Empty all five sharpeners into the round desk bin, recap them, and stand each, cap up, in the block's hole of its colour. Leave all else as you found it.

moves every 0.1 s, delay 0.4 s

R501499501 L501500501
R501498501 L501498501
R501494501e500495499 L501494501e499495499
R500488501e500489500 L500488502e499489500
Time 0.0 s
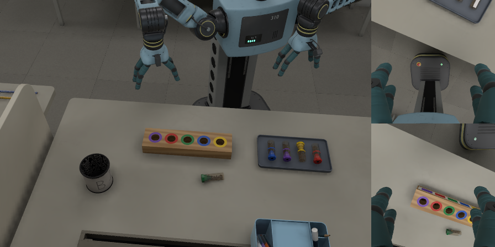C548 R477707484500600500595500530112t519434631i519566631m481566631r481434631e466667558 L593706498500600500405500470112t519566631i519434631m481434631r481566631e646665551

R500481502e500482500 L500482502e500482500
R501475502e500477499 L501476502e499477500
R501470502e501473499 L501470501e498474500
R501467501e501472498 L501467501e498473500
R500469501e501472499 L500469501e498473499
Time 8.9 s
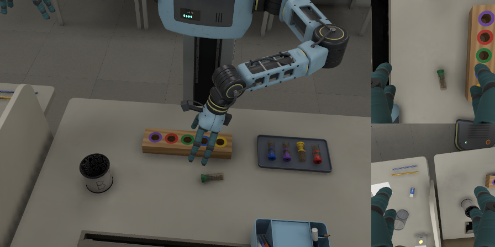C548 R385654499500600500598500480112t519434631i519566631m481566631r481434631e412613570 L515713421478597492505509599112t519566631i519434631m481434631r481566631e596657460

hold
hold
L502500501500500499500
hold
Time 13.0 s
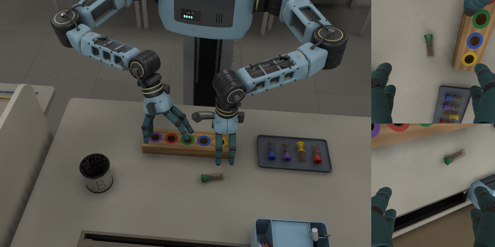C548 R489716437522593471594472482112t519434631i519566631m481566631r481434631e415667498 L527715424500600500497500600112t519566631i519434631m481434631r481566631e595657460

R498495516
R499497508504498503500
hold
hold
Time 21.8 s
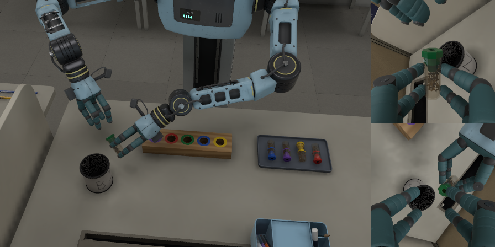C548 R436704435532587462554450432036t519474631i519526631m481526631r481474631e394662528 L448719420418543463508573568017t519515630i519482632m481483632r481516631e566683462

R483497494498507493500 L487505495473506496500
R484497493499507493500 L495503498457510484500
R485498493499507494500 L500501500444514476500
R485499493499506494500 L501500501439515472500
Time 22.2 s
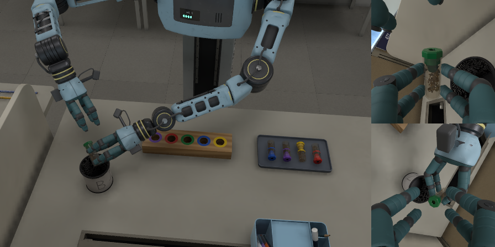C548 R429703432535583457543445428036t519474631i519526631m481526631r481474631e393662531 L434721415412525460500585553017t519515630i519482632m481483632r481516631e550690469

R486501493499506494500 L502500501437516471500
R487501492499505494500 L501500501437516471500
R489502492499505495500 L501499501436516471500
R492503492499505495500 L501499501439515472500
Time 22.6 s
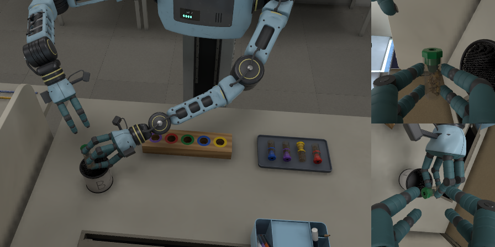C548 R423703429538580453533441426036t519474631i519526631m481526631r481474631e393663531 L432722414411522460525597499017t519515630i519482632m481483632r481516631e547690471

R495505492499505496500 L502499501454511479500
R497506492499504496500 L502499501473507487500
R499507492 L502499501490502495500
R501508492500502498500 L502499501503499502500
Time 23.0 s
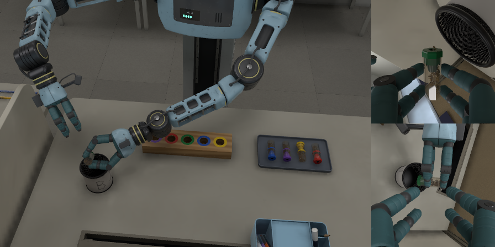C548 R419704427541577451525439425036t519474631i519526631m481526631r481474631e394664531 L432722414411522460545557432017t519515630i519482632m481483632r481516631e547689471

R504508493 L501499501523494511500
R505508494 L501499501542489520500
R505507495 L501498501555486525500
R505506496 L502498502561485528500
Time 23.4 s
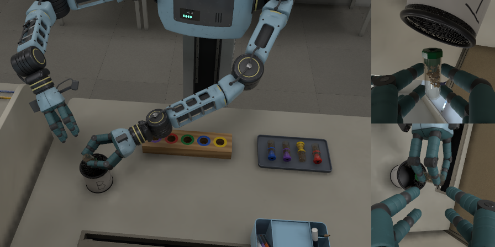C548 R418706423542575449519437425036t519474631i519526631m481526631r481474631e394665529 L432722414411523459546536419017t519515630i519482632m481483632r481516631e547689471

R505505496 L502498502562484529500
R505505497 L502499501562484529500
R504504498 L502499501562484529500
R503503499 L501499501562484529500
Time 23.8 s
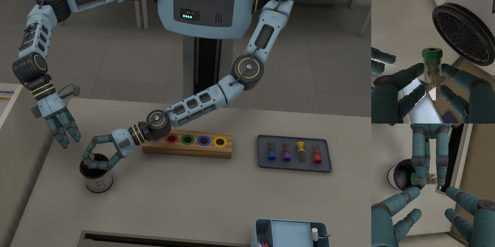C548 R419709421542575449519437424036t519474631i519526631m481526631r481474631e395666527 L432722414411523459540582459017t519515630i519482632m481483632r481516631e547690471

L501499501562484529500
R502501500 L501499501559485527500
R502500500 L502499501542490520500
hold
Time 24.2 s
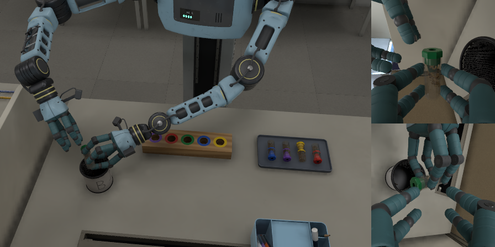C548 R420711420542575449519437424036t519474631i519526631m481526631r481474631e396667525 L432722414412523459510595531017t519515630i519482632m481483632r481516631e547691472

L502499502508498504500
hold
hold
hold
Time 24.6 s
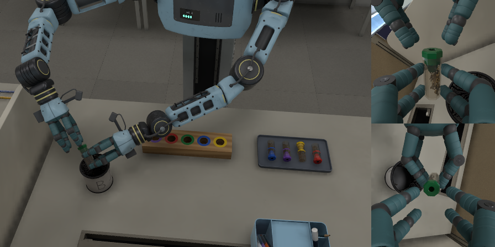C548 R420711420542575449519437424036t519474631i519526631m481526631r481474631e396667525 L432722414411522460482564575017t519515630i519482632m481483632r481516631e547691472

hold
hold
R502498501 L503499502
hold
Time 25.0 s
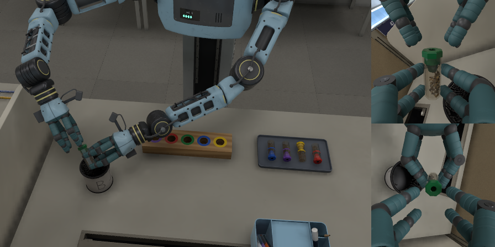C548 R421711420542575448519437424036t519474631i519526631m481526631r481474631e396667525 L432722414411523459481563576017t519515630i519482632m481483632r481516631e547691472

hold
R502499501
hold
hold
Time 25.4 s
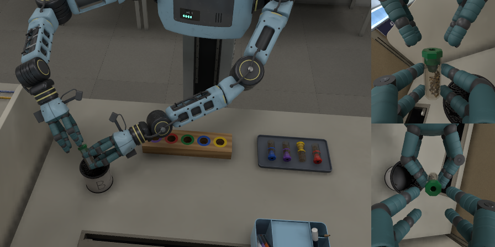C548 R421711420542575448519437424036t519474631i519526631m481526631r481474631e396667525 L433722414411523459481563576017t519515630i519482632m481483632r481516631e548692472

R504504498
R506508495500499500500
R507510494
R506508494
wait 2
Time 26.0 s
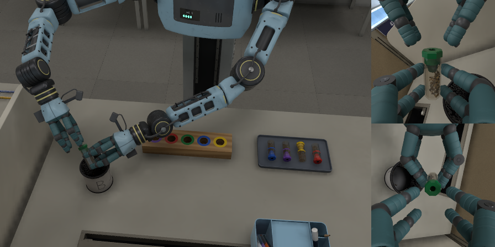C548 R421712419542575449519437424036t519474631i519526631m481526631r481474631e396668524 L433722414411523459481563576017t519515630i519482632m481483632r481516631e548692472

R501500501
Rt500506500i500494500m500494500r500506500
Rt500512500i500488500m500488500r500512500
Rt500512500r500512500
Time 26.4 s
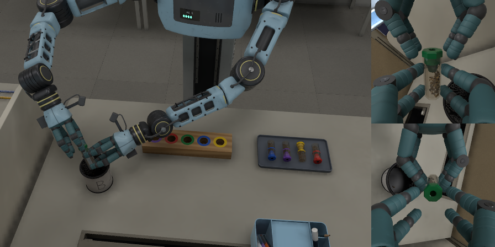C548 R423714417543575449519437424036t519474631i519526631m481526631r481474631e397669522 L433722414411523459481563576017t519515630i519482632m481483632r481516631e548692472

Rt500505498i500493498m500493498r500508498
Rt500517492i500473487m500476488r500524488
Rt500529483i500457471m500462473r500538473
Rt500533479i500453463m500461468r500539467
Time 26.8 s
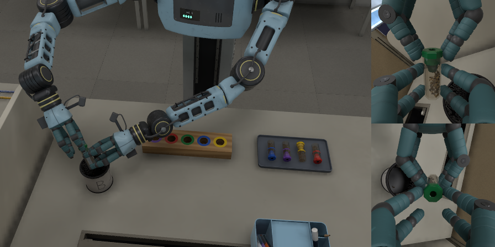C548 R423714417543575449519437424022t519482632i519519632m481517631r481483631e397669522 L433722414411523459481563576017t519515630i519482632m481483632r481516631e548692472

R499496503t500534478i500451460m500466470r500534470
R497492505t500534479m500466471e498494502
R495487508
R493483511
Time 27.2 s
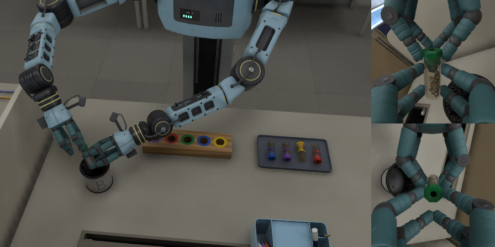C548 R423715417543575449519437424018t519484630i519518631m481505626r481495626e397669522 L433722414411523459481563576017t519515630i519482632m481483631r481516631e548692472

R490478514
R490479516501501500500 L502498502496501499500
R489480518503505499500 L501499502479505491500
R489481520506511498500 L501499502460510482500
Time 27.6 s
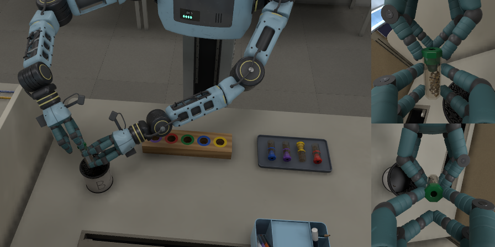C548 R421712419542575449519437425018t519484630i519518631m481505626r481495626e396667524 L433722414411523459481563576017t519515630i519482632m481483632r481516631e548692472

R490485520508515497500 L501499502445514475500
R492490519509518496500 L502499501439516472500
R495494517508519496500 L502499501437516471500
R496497515508519496500 L502499501436516471500
